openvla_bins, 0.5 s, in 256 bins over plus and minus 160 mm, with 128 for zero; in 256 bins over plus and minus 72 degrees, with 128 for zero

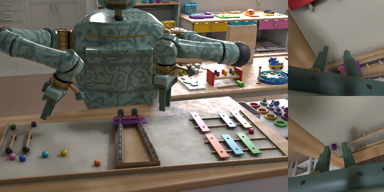R -337 62 1354, -45 81 38, -16 35 -93, 27. L 73 33 1377, -2 93 36, -40 32 -86, 36. Base. Camera 1456, 0 -94 -35

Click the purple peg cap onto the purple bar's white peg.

126 122 130 134 134 159 62 220 133 142 127 175 145 83 128 128 128
